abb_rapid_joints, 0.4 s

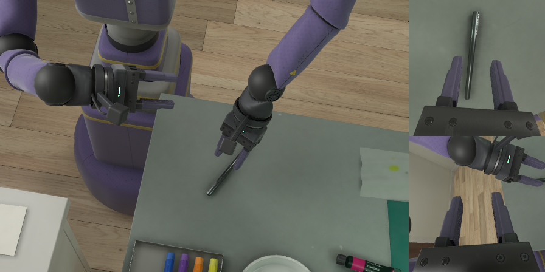R joints 48 4 -37 104 -92 74 8, 303 139 226, -25 93 -25, 70 0 -71, 34. L joints -26 117 -10 126 56 -16 -139, 323 258 55, 40 -22 -89, -48 -88 1, 32. Torso joints 291. Camera 790 234 1076, -44 -3 -90, -16 99 5
T_ROB_R: MoveAbsJ [47.8,4.2,-36.9,104.2,-91.5,73.7,8.5], vmax, fine, tool0;
T_ROB_R: g_MoveTo 33.8;
T_ROB_L: MoveAbsJ [-25.5,116.7,-9.6,125.9,55.9,-16.3,-139.1], vmax, fine, tool0;
T_ROB_L: g_MoveTo 32.3;
Set_torso [290.6];

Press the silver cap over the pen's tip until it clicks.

T_ROB_R: MoveAbsJ [47.7,4.2,-36.9,104.0,-91.6,73.7,8.3], vmax, fine, tool0;
T_ROB_L: MoveAbsJ [-10.5,126.6,-21.9,133.4,63.5,-11.2,-140.7], vmax, fine, tool0;
T_ROB_L: g_MoveTo 32.7;
Set_torso [291.6];
